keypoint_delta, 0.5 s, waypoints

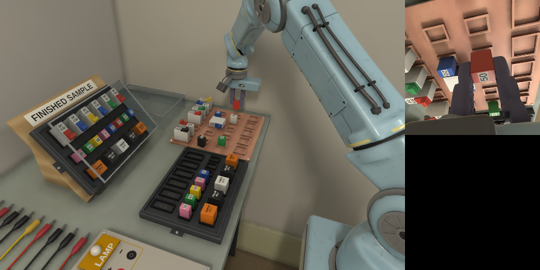R 112 422 817, 0 100 1, 94 0 -35, 20. Base. Camera 1351, 1 57 82, 100 -1 0

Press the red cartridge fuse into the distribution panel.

R438495321510500497492500504
